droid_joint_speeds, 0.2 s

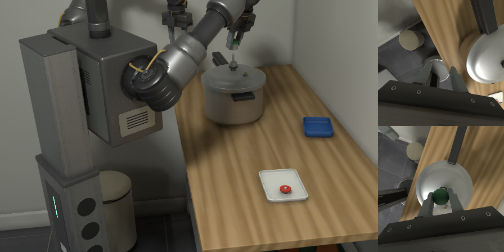R joints 123 -2 -120 66 -48 49 -99, 600 41 1109, -2 34 -94, 100 5 0, 34. L joints 135 29 -123 109 -68 33 6, 492 237 1088, 0 0 -100, 35 -94 0, 45. Torso joints 699. Base. Camera -587 -1302 1702, 52 72 -46, 80 -60 -4

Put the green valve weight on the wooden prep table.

[0.05, 0.16, 0.09, 0.26, -0.03, -0.12, 0.07, 1.00, 0.00, 0.00, 0.00, 0.01, 0.00, 0.00, 0.01, 0.59, 0.000, 0.000, 0.000, 0.00]
